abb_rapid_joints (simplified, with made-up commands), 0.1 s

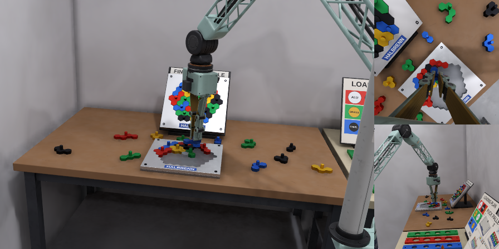R joints -49 41 97 0 43 105, 557 611 81, 0 0 -100, -83 -56 0, 11. Torso joints 93. Base. Camera -824 518 609, 94 9 -34, 11 -99 5
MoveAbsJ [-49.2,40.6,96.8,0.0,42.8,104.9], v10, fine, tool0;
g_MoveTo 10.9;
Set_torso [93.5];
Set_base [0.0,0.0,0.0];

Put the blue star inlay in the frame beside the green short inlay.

MoveAbsJ [-49.2,40.8,96.9,0.0,42.5,104.8], v10, fine, tool0;
g_MoveTo 0.0;
Set_base [0.0,0.1,0.0];
